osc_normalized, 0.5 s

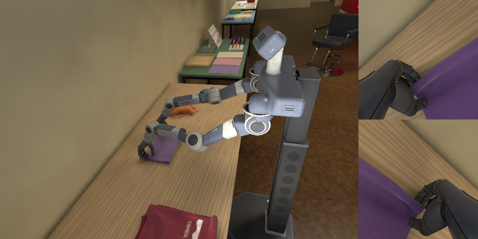R 707 -126 859, -21 0 -98, 98 1 -21, 33, tips 15 23 124, 21 71 126, 4 71 125, -13 69 122, -29 72 110. L 704 133 858, -21 0 -98, -98 -1 21, 33, tips 15 -23 124, 21 -72 126, 4 -71 125, -13 -70 122, -29 -72 110. Base. Camera 104 1086 1801, 31 -79 -54, -95 -31 -9

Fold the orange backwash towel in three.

[0.042, 0.000, 0.007, 0.000, 0.000, 0.000, 0.08, 0.001, 0.007, 0.002, 0.000, -0.001, 0.003, 0.000, 0.009, 0.001, -0.003, 0.018, 0.002, 0.003, 0.018, -0.002, 0.042, -0.002, 0.002, 0.000, 0.000, 0.000, 0.07, -0.002, -0.006, 0.001, -0.001, 0.007, 0.004, 0.000, -0.011, 0.002, 0.000, -0.032, -0.001, 0.003, -0.024, -0.001, 0.000, 0.000, 0.000]
